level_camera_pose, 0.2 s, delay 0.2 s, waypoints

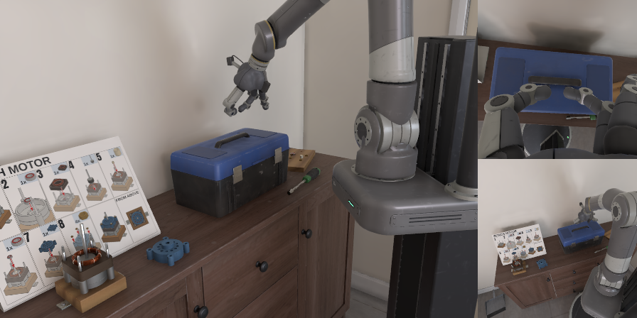R -16 270 1316, -38 86 34, 61 -5 79, 21, tips 0 -23 158, 30 123 159, 0 21 160, -30 123 159. Base. Camera 555, -1 31 95, 100 3 0
R496568579462586534561495579021t500500500i500500500m500500500r500500500 B500500500

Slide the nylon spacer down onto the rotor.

R514568600471586541575494566020i500502499m500499500r500503497
